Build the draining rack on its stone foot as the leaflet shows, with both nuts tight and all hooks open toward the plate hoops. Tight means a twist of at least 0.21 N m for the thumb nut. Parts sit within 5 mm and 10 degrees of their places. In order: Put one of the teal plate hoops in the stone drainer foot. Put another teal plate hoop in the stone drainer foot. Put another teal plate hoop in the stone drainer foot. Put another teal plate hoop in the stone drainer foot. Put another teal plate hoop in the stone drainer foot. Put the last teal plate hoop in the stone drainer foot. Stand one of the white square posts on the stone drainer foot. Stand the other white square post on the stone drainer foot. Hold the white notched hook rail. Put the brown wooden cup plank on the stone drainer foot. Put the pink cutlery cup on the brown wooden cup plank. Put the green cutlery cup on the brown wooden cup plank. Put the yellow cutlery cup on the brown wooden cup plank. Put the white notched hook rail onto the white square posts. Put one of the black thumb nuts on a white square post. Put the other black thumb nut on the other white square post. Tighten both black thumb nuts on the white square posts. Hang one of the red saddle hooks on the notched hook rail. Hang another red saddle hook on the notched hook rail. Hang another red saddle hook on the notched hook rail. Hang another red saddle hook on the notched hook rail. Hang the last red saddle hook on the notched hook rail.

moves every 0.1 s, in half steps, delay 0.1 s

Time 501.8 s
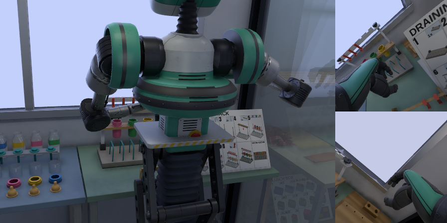C518 R554587649480591536455458579038t515520624i524573626m507573625r491540566l479539560e628567547 L510634583498600501533502406018t515476624i516430625m506456574r490459566l478461559e444594521

L559568435
L548564446
L536560460499500502500
L521554477
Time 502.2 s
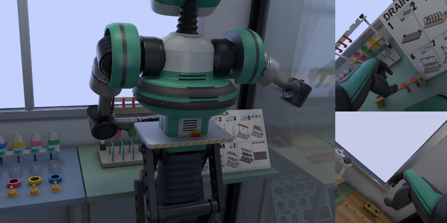C518 R554587649480591536455458579038t515520624i524573626m507573625r491540566l479539560e628567547 L521648572497600501533502406018t515476624i516430625m506456574r490459566l478461559e452599516

L511544490
L502530499
L500518500
L500508500
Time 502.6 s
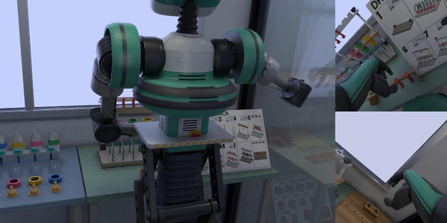C518 R554587649480591536455458579038t515520624i524573626m507573625r491540566l479539560e628567547 L522655571497600501533502406018t515476624i516430625m506456574r490460566l478461559e453600514

hold
hold
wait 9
L496504501
L494510500498502499500
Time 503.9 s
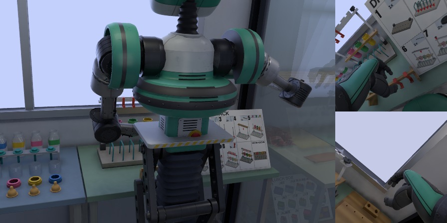C518 R554587649480591536455458579038t515520624i524573626m507573625r491540566l479539560e628567547 L522656571497600501533502406018t515476624i516430625m506456574r490460566l478461559e453600514

L489518501e489496503
L489524503499504498500t500499500i499501500
L491526502t500496499i500503499m500500499r500500499
L496524499500502500500t500499500i500501500m501500500r500501500
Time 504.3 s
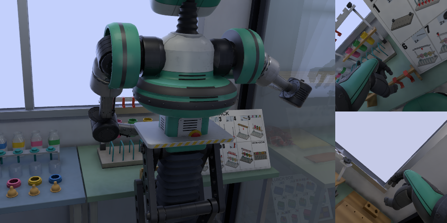C518 R554587649480591536455458579038t515520624i524573626m507573625r491540566l479539560e628567547 L520660571498600500531501405018t515476624i515430625m506456574r490460566l478461559e451600514

L500518500t500497500i500502500r500500499
L502510501t500494499i500505499m500500497r500500497l501500498
Lt500502500i500499500m499500500r500500501l501500500
Li500498501r500500501l500500501
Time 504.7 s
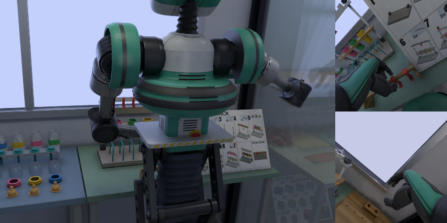C518 R554587649480591536455458579038t515520624i524573626m507573625r491540566l479539560e628567547 L520664571497600500531501405011t515471624i515434624m506456572r490460564l479461558e452600513

Lt500500501i500499501m500500502
Li499503500
Lt500495500i500505500
Lt500495500i500505500
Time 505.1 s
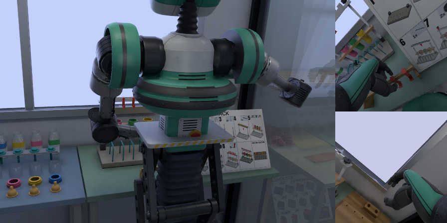C518 R554587649480591536455458579038t515520624i524573626m507573625r491540566l479539560e628567547 L520663571497600500531501405012t515472624i515433625m506457574r490460566l478461560e452600513

Lt500496500i500505500
Lt500496500i500505500
Lt500496500i501505500
Lt500496500i501506500
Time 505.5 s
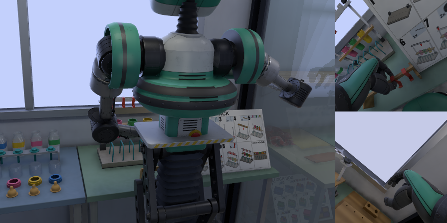C518 R554587649480591536455458579038t515520624i524573626m507573625r491540566l479539560e628567547 L520663571497600500531501405005t515467624i515439626m506457574r490460566l478461560e452600513

Lt500497499i500504499
Lt501493497i501507497m500500497r500500497l501500497
hold
Lt500491498i501508498m500500497r500500497
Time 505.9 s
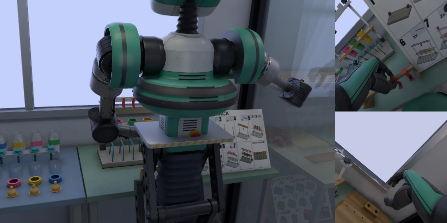C518 R554587649480591536455458579038t515520624i524573626m507573625r491540566l479539560e628567547 L520663571497600500531501405003t515467624i516440626m506456573r490460565l479461559e452600513

Lm500500497r500500497l501500498
Lt501492498m500500497l501500498
Lm500500497r500500497l500500498
hold
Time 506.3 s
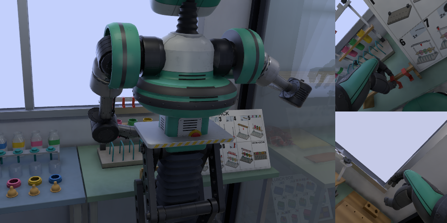C518 R554587649480591536455458579038t515520624i524573626m507573625r491540566l479539560e628567547 L520663571497600500531501405003t515466624i515440626m506456569r490460561l479461556e452600513

L500494500m500500497r500499498l500499498
L501488498
L499474498
L499462496m500499498r500499499l500499499
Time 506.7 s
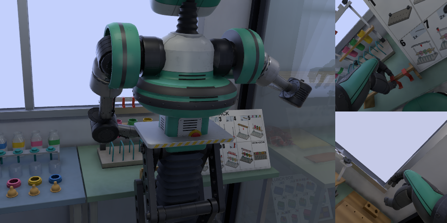C518 R554587649480591536455458579038t515520624i524573626m507573625r491540566l479539560e628567547 L520662571498600500531501405003t515466624i515440626m507456566r490459559l479460553e452600513

L502452492
L503448490e494496509
L500456492e495494509
L499472496e497496505
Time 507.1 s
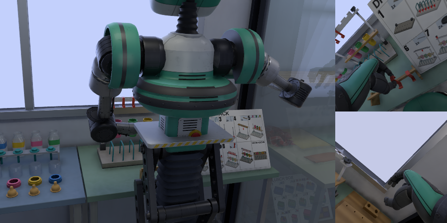C518 R554587649480591536455458579038t515520624i524573626m507573625r491540566l479539560e628567547 L520653569498600500531501405003t515466624i515440626m507455564r490458558l478459552e450599514

L501486498
hold
hold
hold
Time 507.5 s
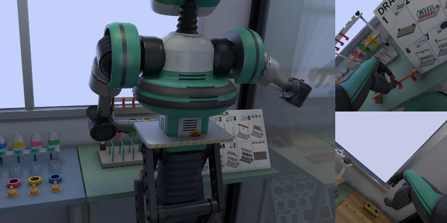C518 R554587649480591536455458579038t515520624i524573626m507573625r491540566l479539560e628567547 L521649569497600500531501405003t515466624i515440626m507455564r490458558l478459552e450599515

L494492509
L486480523
L472466542
L462452556
L452440570502498499500e469476531
